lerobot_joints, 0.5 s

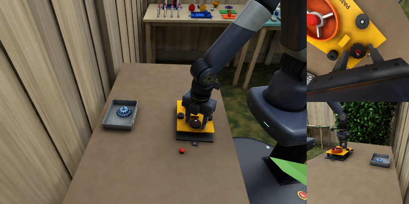R joints -6 38 104 0 38 -40, 443 42 61, 0 0 -100, -72 69 0, 55. Torso joints 449. Base. Camera 671 557 617, -10 -76 -64, -99 14 -2
{"j1.pos": -6.3, "j2.pos": 38.3, "j3.pos": 103.9, "j4.pos": -0.1, "j5.pos": 37.8, "j6.pos": -39.8, "grip.pos": 50, "t1.pos": 448.8, "forward.pos": 0.0, "left.pos": 0.0, "turn_left.pos": 0.0}

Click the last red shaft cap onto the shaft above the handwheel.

{"j1.pos": -6.6, "j2.pos": 33.3, "j3.pos": 102.6, "j4.pos": -0.2, "j5.pos": 44.1, "j6.pos": -38.9, "grip.pos": 28, "t1.pos": 448.9, "forward.pos": -0.1, "left.pos": -0.1, "turn_left.pos": 0.0}
